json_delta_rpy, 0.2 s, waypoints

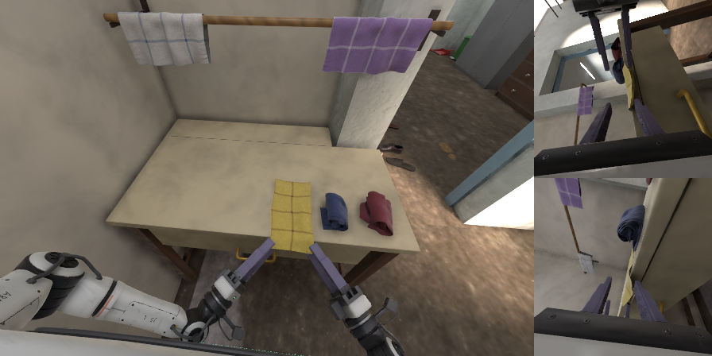R 377 -101 794, 81 58 8, 10 0 -99, 52. L 379 24 794, 78 -62 8, 11 0 -99, 52. Base. Head 6 49. Camera 148 8 1359, 66 7 -75, 10 -100 0

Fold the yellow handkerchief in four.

{"right": {"position": {"x": 0.8, "y": 2.1, "z": 0.0}, "rotation": {"roll": 0.0, "pitch": -0.1, "yaw": 0.0}}, "left": {"position": {"x": 0.2, "y": -2.0, "z": 0.0}, "rotation": {"roll": -0.1, "pitch": 0.0, "yaw": 0.0}, "grip": 0.39}}
